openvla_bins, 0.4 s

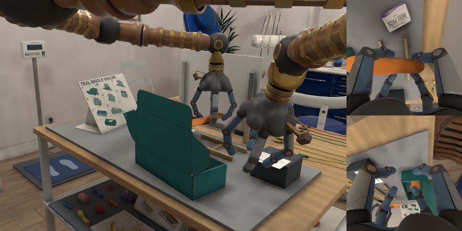R 196 102 809, -19 81 56, -93 -33 15, 70, tips 0 -45 179, 45 0 179, 0 44 179, -44 0 179. L 159 4 1256, -2 96 29, 8 -29 95, 69, tips 0 41 176, 49 1 176, -1 -47 176, -41 1 176. Base. Camera 1308, 3 -96 -29

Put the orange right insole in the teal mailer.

128 128 128 128 128 128 91 128 128 128 128 128 128 128 128 128 128 128 128 115 134 83 124 182 145 69 128 128 128 127 129 129 128 128 128 128 128 128 128 128 128
